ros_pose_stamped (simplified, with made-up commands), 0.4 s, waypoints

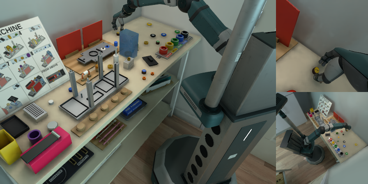R 731 339 880, 0 0 -100, 90 43 0, 38, tips 15 21 125, 24 73 125, 7 74 126. Base. Camera -496 670 1471, 69 -29 -66, -33 -94 7
pose: {position: {x: 0.7306, y: 0.3393, z: 0.8799}, orientation: {x: -0.534, y: -0.845, z: -0.002, w: 0.001}}
gripper: {position: 0.0378}
thumb: {thumb_x: 0.0150, thumb_y: 0.0207, thumb_z: 0.1246}
index: {index_x: 0.0238, index_y: 0.0732, index_z: 0.1253}
middle: {middle_x: 0.0067, middle_y: 0.0736, middle_z: 0.1255}
base: {forward: 0.0000, left: 0.0000, turn_left: 0.000}

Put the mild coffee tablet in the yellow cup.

pose: {position: {x: 0.7320, y: 0.3403, z: 0.8601}, orientation: {x: -0.536, y: -0.844, z: -0.002, w: 0.000}}
gripper: {position: 0.0310}
thumb: {thumb_x: 0.0150, thumb_y: 0.0247, thumb_z: 0.1241}
index: {index_x: 0.0238, index_y: 0.0728, index_z: 0.1252}
middle: {middle_x: 0.0067, middle_y: 0.0716, middle_z: 0.1250}
